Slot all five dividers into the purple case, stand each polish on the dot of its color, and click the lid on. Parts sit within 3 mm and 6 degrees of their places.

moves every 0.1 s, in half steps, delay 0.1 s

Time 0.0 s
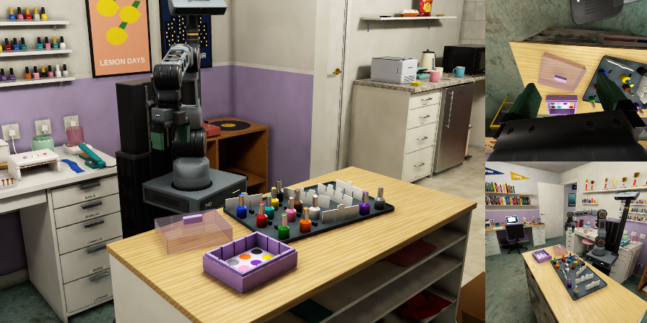C517 R446592590500600500559500581094e449537674

hold
R500496500
R500484500e500484500
R500468500e500466500
R500454500e500456500
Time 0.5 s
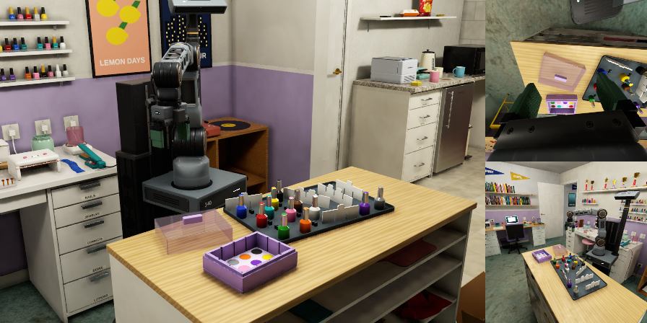C517 R446590590500600500559500581094e449536674

R500446500e500456500
R500448500e500458500
R500458500e500460500
R500462500e500460500
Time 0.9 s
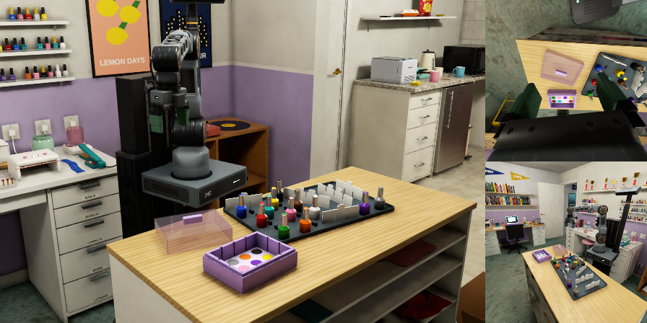C517 R446579590500600500559500581094e449527674

R500462500e500460500
R500460500e500460500
R500462500e500460500
R500466500e500460500
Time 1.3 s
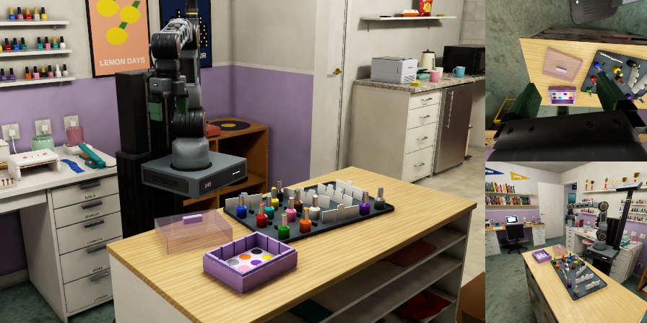C517 R446570590500600500559500581094e449518674

R500476500e500462500
hold
hold
hold
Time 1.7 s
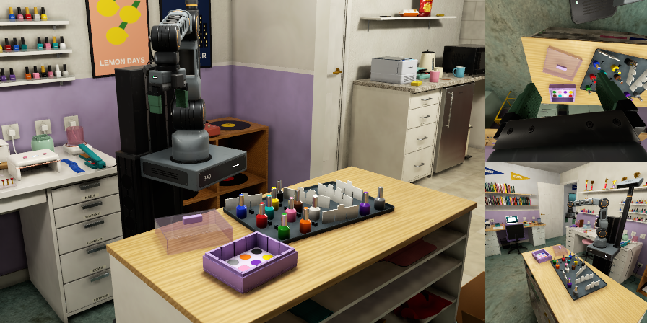C517 R446566590500600501559500581094e449511674

hold
hold
B501500498
B504500488
B508500471
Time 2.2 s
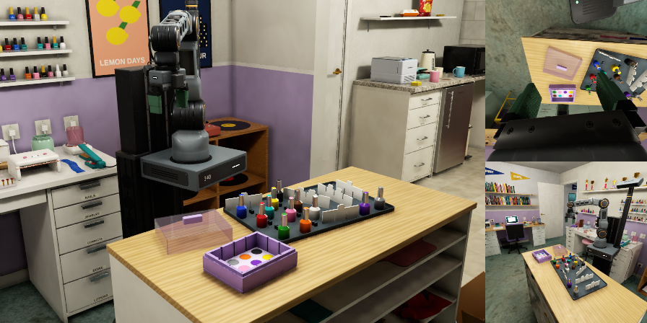C517 R446566590500600500559500581094e449511674

B513499453
R499500498 B516499443
B517499442
B514499451
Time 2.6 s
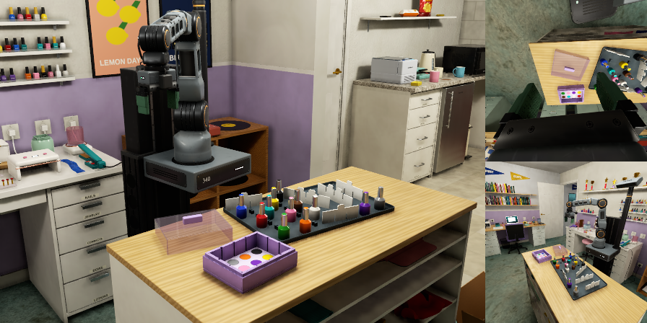C517 R437566587500600500568500573094e451511669

B510500465
B505500485
R503498500
hold
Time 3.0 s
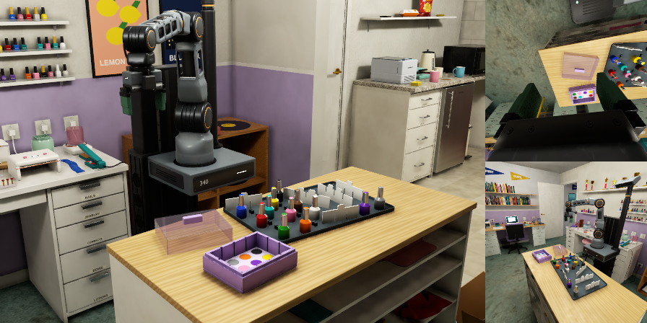C517 R429566584500600500576500565094e452511665

R500500500
hold
hold
hold
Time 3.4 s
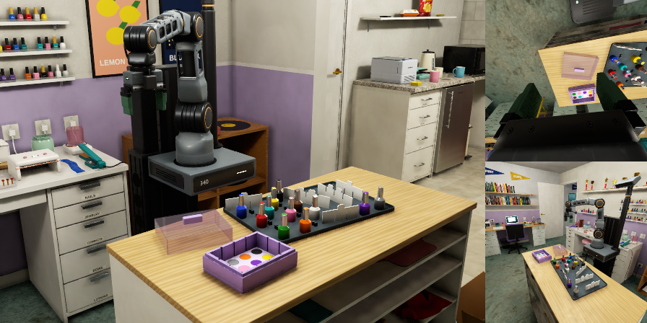C517 R430566584500600500576500565094e452511665

R507504502
R518510507501498502500
R543522515505496504500
R571536525508496507460
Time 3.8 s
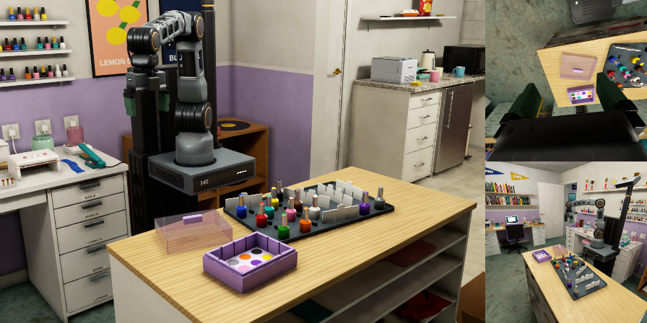C517 R433568585499600501575500566094e453511666

R595548534510494510460
R609556539511494512460
R613558541513492510500
R614560543513492510460
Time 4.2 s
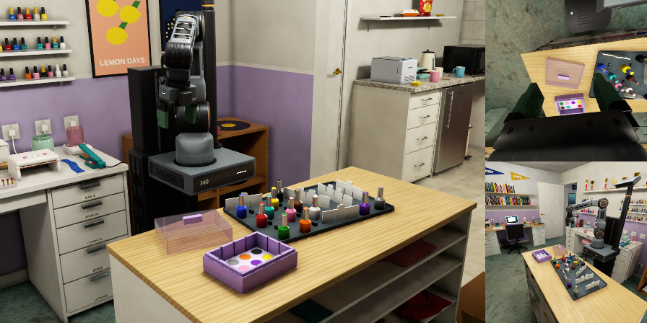C517 R453579593491599509572501569081e454511670

R616562543513492510460
R616560543513492510460
R615560542512494509460
R615562542512494509465
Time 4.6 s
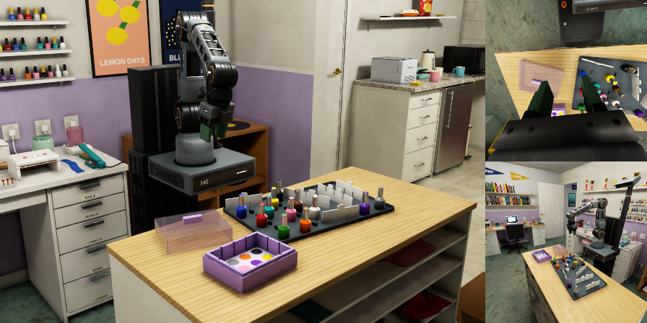C517 R478592602481597517568501574045e457511666

R615562542513494510500
R615562542511492512500
R615560542511492512500
R616560543511494512500
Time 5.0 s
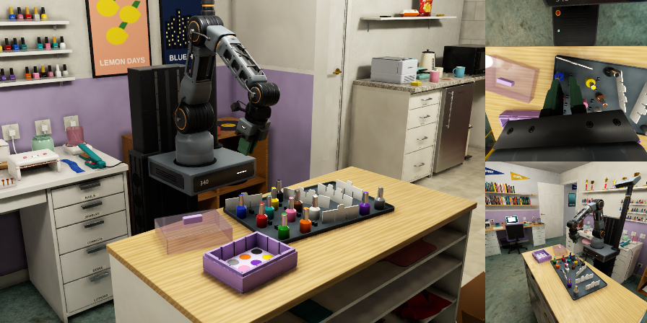C517 R503605610471593523563501577014e469514655

R615562542511494512500
R615562542511494512500
R615562542511494512500
R613562538510492510500
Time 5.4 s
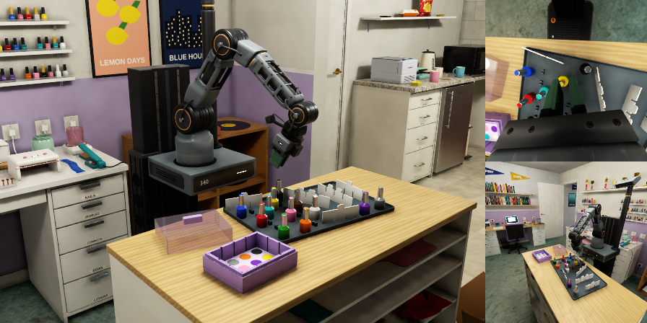C517 R528618619460587528559501581014e489524647

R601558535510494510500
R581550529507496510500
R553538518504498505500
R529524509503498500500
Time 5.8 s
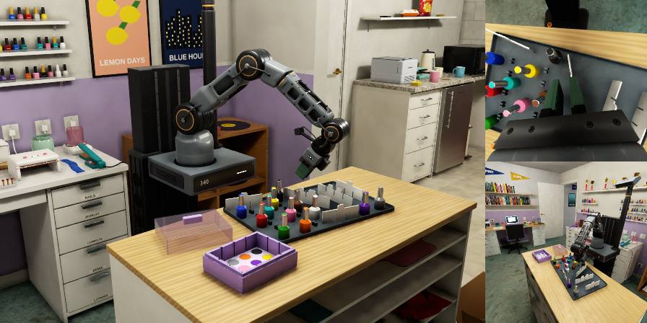C517 R547629626452582531555501583014e508540644

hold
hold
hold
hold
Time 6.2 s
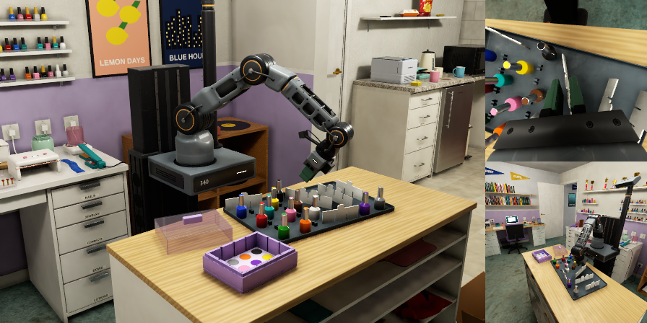C517 R550631627452582532555500584014e511544644

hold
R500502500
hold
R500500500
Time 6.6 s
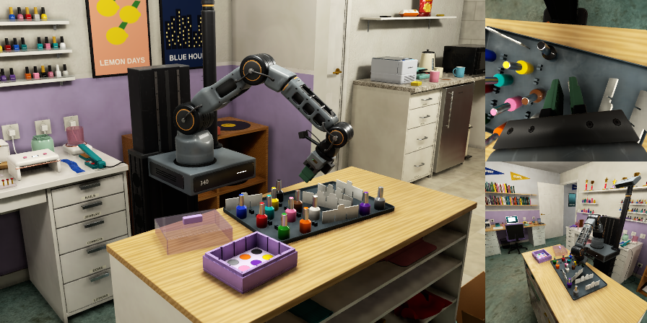C517 R550631627452582532555500584014e511544644

hold
R505500496
R511500494
R524500485
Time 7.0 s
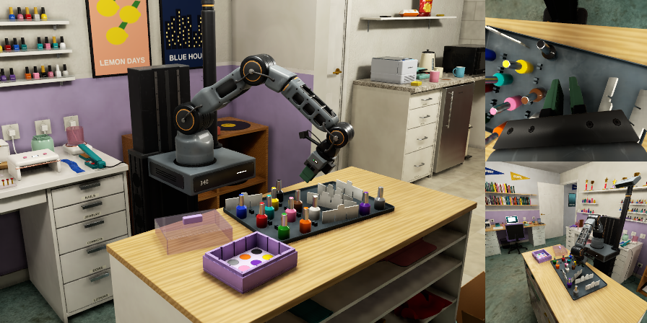C517 R550631627452582532555500584014e511544644

R541500475
R552502469
R553502471
R539502479
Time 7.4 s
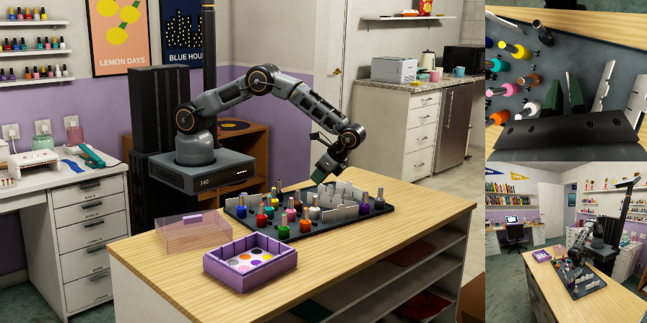C517 R559631621452582532555500584014e516552641

R520502487
hold
R502500499
hold
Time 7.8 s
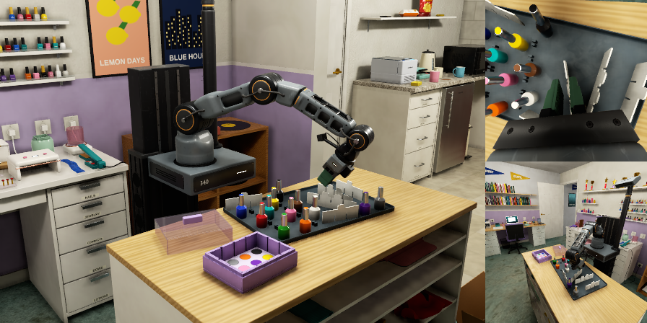C517 R564631619452582532555500584014e518559639

hold
R503500498499502498500
R509502496495502494500
R517502490489500486500
R523502488487498480500
R520502487490500483500
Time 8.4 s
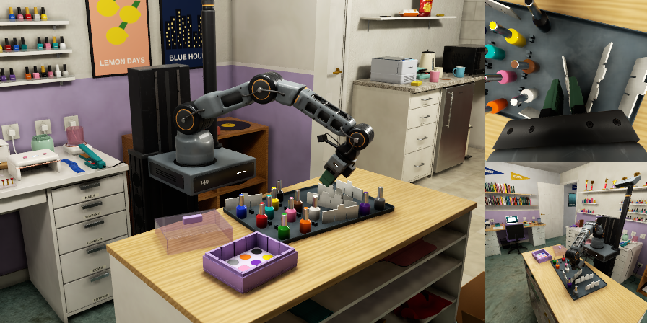C517 R566632618457585529556500583014e518558640

R513502490493500490500
R506500495496500495500
hold
hold
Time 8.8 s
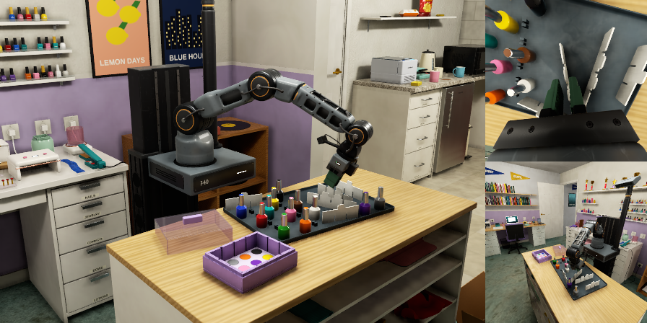C517 R569632616464590524555500583014e517556640

hold
R499506498
R499512498
R499526496
R501536494
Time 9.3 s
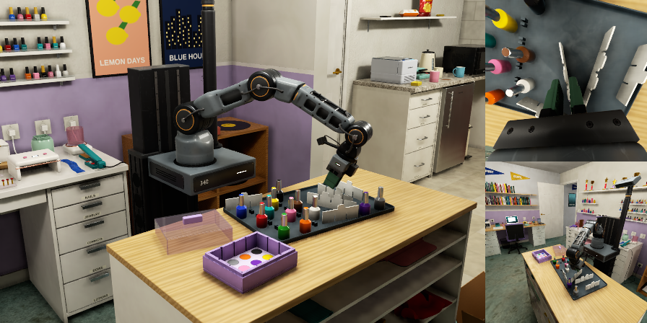C517 R569633615464590524555500583014e517556640

R500540497
R500538500
R500528500
R500518500
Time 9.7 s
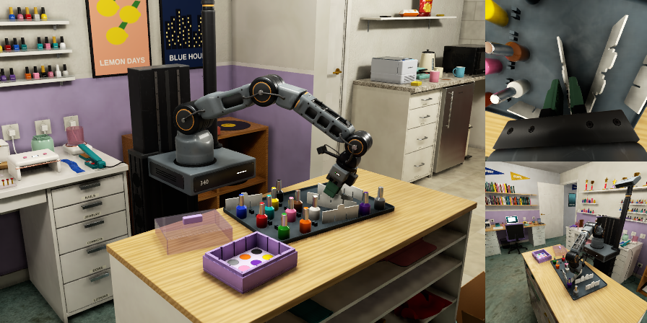C517 R569641615464590524555500583014e519561639

R500508500
hold
hold
R500500500500500500486
hold
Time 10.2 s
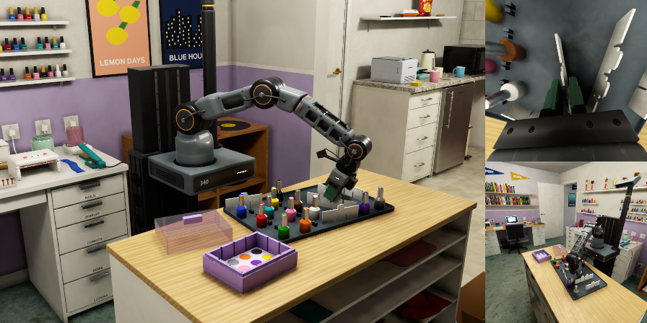C517 R569644615464590524555500583014e520562639

hold
hold
hold
hold
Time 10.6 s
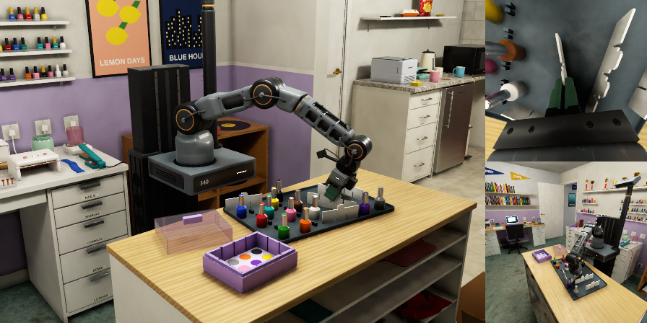C517 R569644615464590524555500583003e520562639

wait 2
R499488498
R499472498
R500444500
R498422497500498500500
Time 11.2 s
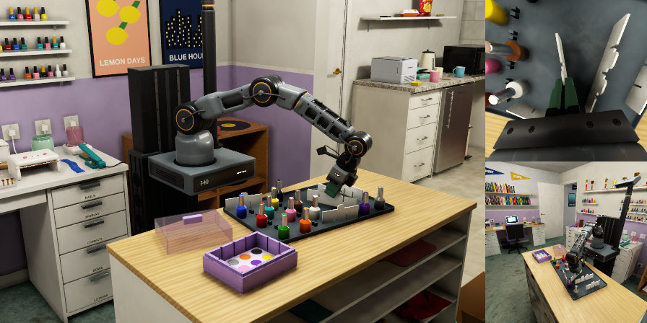C517 R569639615464590524555500583003e519560639

R488414484500494500500
R475424463501486502500
R458452436501476502500
R445478412501468502500
